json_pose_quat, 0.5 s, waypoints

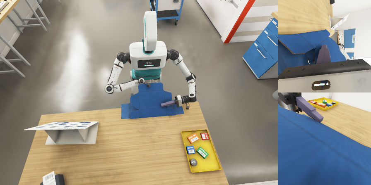R 431 32 819, 73 43 -53, 51 -86 0, 128. L 468 94 879, 2 -96 -30, 0 -30 96, 0. Base. Camera 1017 -133 1960, -54 2 -84, 7 100 -2
{"right": {"position": [0.431, 0.032, 0.819], "rotation": [0.128, -0.845, -0.229, -0.467], "gripper": 0.128}, "left": {"position": [0.468, 0.094, 0.879], "rotation": [0.593, 0.805, 0.006, 0.010], "gripper": 0.000}, "base": [0.000, 0.000, 0.000]}

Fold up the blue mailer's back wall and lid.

{"right": {"position": [0.430, 0.030, 0.805], "rotation": [0.135, -0.860, -0.223, -0.439]}, "left": {"position": [0.538, 0.106, 0.903], "rotation": [0.631, 0.776, 0.001, 0.001]}}
